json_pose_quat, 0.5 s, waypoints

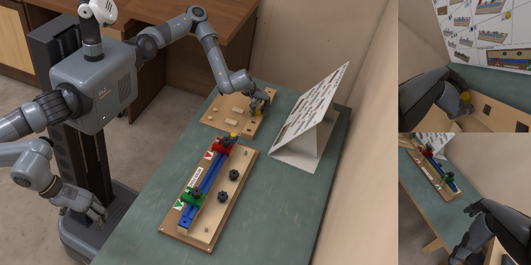R 339 -421 182, 0 0 -100, 91 42 0, 96, tips 17 -13 122, 29 106 123, 6 107 125, -18 107 121. L 525 433 31, 0 0 -100, -49 -87 0, 36, tips 17 -21 124, 26 -73 124, 6 -73 125, -13 -40 67. Camera 907 -858 1179, -32 64 -70, 86 50 6
{"right": {"position": [0.339, -0.421, 0.182], "rotation": [0.000, 0.537, 0.843, -0.002], "gripper": 0.096, "thumb": [0.017, -0.013, 0.122], "index": [0.029, 0.106, 0.123], "middle": [0.006, 0.107, 0.125], "ring": [-0.018, 0.107, 0.121]}, "left": {"position": [0.525, 0.433, 0.031], "rotation": [0.001, 0.967, -0.254, 0.003], "gripper": 0.036, "thumb": [0.017, -0.021, 0.124], "index": [0.026, -0.073, 0.124], "middle": [0.006, -0.073, 0.125], "ring": [-0.013, -0.040, 0.067]}}

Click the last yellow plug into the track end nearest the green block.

{"right": {"index": [0.029, 0.106, 0.124]}, "left": {"position": [0.525, 0.433, 0.030], "gripper": 0.018, "thumb": [0.017, -0.030, 0.124], "index": [0.026, -0.066, 0.124], "middle": [0.006, -0.062, 0.125]}}
